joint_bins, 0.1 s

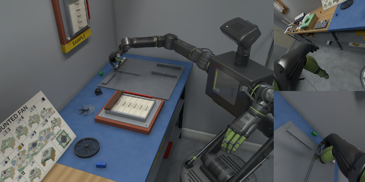R joints 118 86 -113 76 58 -73 37, 408 -707 890, -18 -15 -97, 66 -75 -1, 14, tips 15 26 124, 16 67 125, 6 44 75, -10 40 66, -22 39 60. L joints 102 87 -62 140 92 -93 52, 321 299 1001, 0 0 -100, -100 0 0, 96, tips 15 12 123, 21 -106 124, 4 -106 125, -13 -107 122, -28 -104 102. Torso joints 290. Base. Camera 976 776 1744, -36 -74 -56, -89 46 -3

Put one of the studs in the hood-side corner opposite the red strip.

125 128 129 115 129 136 117 38 128 128 128 128 128 128 128 128 128 128 128 128 128 128 128 128 128 128 128 128 128 128 255 128 128 128 128 128 128 128 128 128 128 128 128 128 128 128 128 128 128 128
